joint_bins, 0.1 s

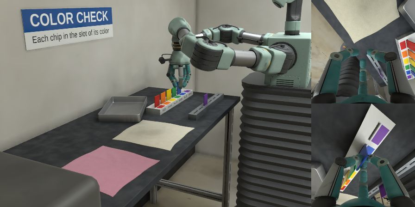R joints 100 13 -108 63 -104 98 16, 612 -90 89, -1 0 -100, -100 -1 1, 0, tips 0 -9 146, 5 4 146, -5 4 146. L joints 105 63 -85 113 -124 131 5, 420 334 193, 0 0 -100, 100 0 0, 23, tips 0 20 147, 17 -10 146, -17 -10 147. Torso joints 341. Base. Camera -153 1600 522, 46 -84 -28, -88 -47 -2

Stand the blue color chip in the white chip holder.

127 128 128 128 128 127 129 80 128 128 128 128 128 128 128 128 128 128 128 128 128 128 128 128 42 128 128 128 128 128 128 128 128 128 128 128 128 128
